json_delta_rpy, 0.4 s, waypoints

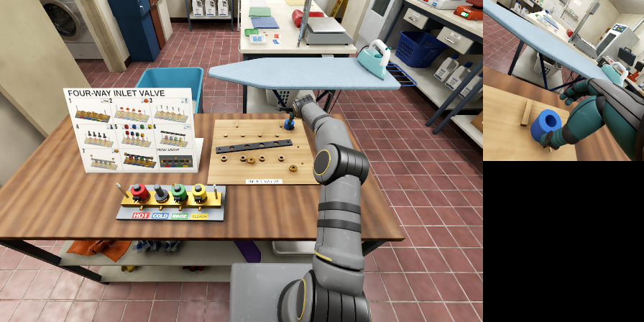R 748 -53 922, 24 13 -96, 90 -40 17, 62, tips 13 2 105, 20 77 106, 5 77 106. Base. Camera 18 159 1481, 65 1 -76, 1 -100 0

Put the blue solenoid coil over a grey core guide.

{"arm": {"position": {"x": -0.7, "y": 1.6, "z": 0.4}, "grip": 0.78, "thumb": {"thumb_x": -0.4, "thumb_y": 0.2, "thumb_z": 0.0}, "index": {"index_x": 0.0, "index_y": 0.2, "index_z": 0.0}, "middle": {"middle_x": 0.0, "middle_y": 0.2, "middle_z": 0.0}}}
